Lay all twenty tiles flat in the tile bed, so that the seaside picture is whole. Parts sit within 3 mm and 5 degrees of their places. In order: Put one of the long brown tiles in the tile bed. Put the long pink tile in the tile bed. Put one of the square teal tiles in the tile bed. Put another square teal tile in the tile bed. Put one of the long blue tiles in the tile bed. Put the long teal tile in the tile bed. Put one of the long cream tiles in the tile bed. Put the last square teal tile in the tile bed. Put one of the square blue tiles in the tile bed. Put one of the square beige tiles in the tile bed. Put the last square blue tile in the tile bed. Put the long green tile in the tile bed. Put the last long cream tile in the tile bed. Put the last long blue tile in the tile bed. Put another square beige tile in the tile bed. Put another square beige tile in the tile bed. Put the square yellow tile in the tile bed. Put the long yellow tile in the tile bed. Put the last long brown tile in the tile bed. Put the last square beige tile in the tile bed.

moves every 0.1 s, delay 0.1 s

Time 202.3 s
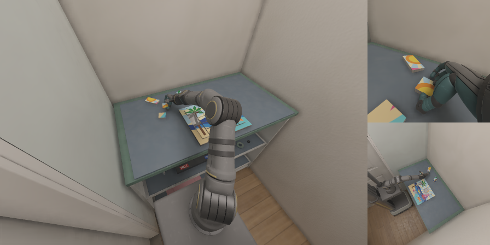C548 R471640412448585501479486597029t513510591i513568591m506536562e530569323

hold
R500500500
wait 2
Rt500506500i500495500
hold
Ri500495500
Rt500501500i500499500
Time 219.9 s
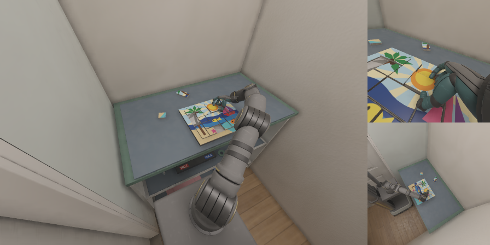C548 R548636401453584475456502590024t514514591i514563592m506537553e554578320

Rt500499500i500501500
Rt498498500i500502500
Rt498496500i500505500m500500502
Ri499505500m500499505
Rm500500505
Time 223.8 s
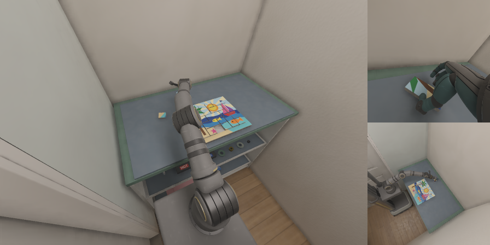C548 R498636445471590531548486586031t513510591i513569592m506537562e503585329

R502510500500501500500
R502514500
R501513499
R501509499
R500504500
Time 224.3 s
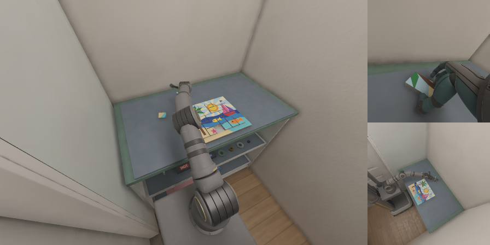C548 R499640445471590531549486586031t513510591i513569592m506537562e503586329

hold
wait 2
Rt500502500i500498500
Rt500507500i500493500
Rt500504500i500499499
Rt500504499i500496499m500500499
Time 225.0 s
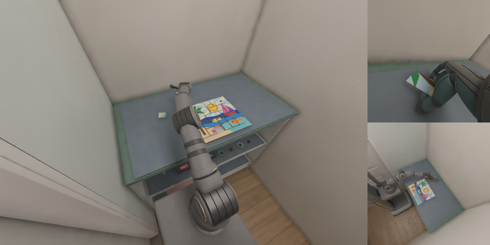C548 R498641445471590531549486586027t513512591i513567592m506537562e502587330

Rt500505498i501495498m500500497
Rt500507498i501492498
R501499500m500500497
R501492500t501507499i501492498m500500497
R501484499
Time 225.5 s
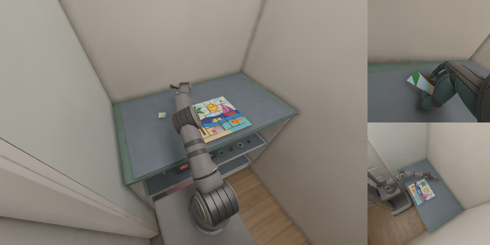C548 R498641445471590531549486586023t513515590i513565591m506537559e502587330

R501472494500502500500t501508498m500500497
R503466486500505500500
R506472469499512500500
R511483452500518500500m500500498
R515494438500522500500
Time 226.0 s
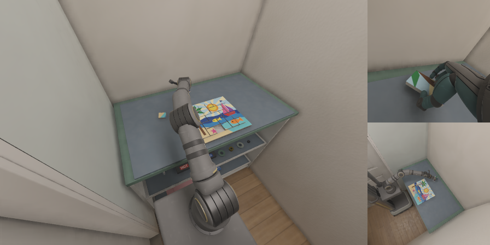C548 R500631440473590533554486583023t514515591i513564591m506537555e500579325

R518497430500524500500
R519499428500523500500m500501499
R518499427500521500500
R518499427499519499500e467496442
R518500428499517499500e472499442
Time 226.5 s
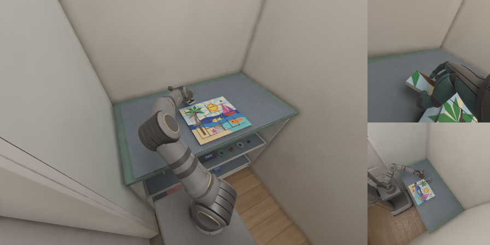C548 R507630412484590541577486562023t514515591i513565591m506538553e483568302

R518502431499514499500e478501444
R517504436500511500500
R513507451500508500500
R508509469
R504509486
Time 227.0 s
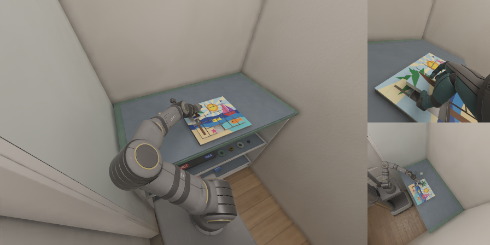C548 R514631384492590543588486545024t514515591i513565591m506538553e474568279

R502508495
R501505499499501500500
hold
hold
hold
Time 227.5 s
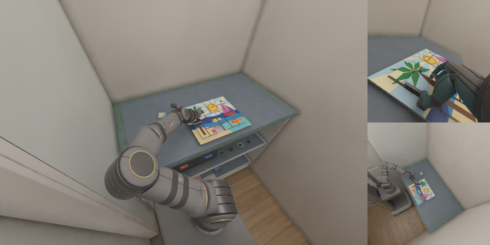C548 R515634380493590542589486543024t514515591i513565591m506538553e473569277

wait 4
R501500501499500501500
R501502501499501503500
R501504501498501503500
R501506500499501503500
R501507500
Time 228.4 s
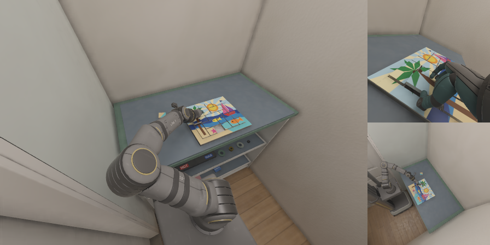C548 R515634380492591541590489543024t514515591i513565591m506538553e474568278

R501506500t499508498i501491497
R501505501
hold
R500501500
hold
